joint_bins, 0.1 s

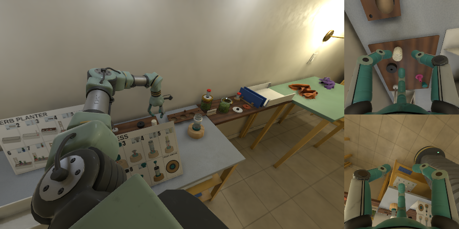R joints 123 -12 131 83 29 78 -44, 546 -348 299, 0 0 -100, -88 48 0, 55, tips 0 -36 147, 31 18 147, -31 18 147. L joints 102 68 -123 72 -102 84 -116, 470 573 144, 0 0 -100, -4 -100 0, 49, tips 0 33 147, 28 -16 146, -28 -16 146. Torso joints 486. Base. Head 44 40. Camera 87 62 672, 54 54 -65, 70 -71 0

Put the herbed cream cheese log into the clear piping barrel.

128 128 128 128 128 128 128 99 128 128 128 128 128 128 128 128 128 122 128 129 124 131 123 128 89 128 128 128 128 128 128 128 128 128 128 128 128 128 128 128
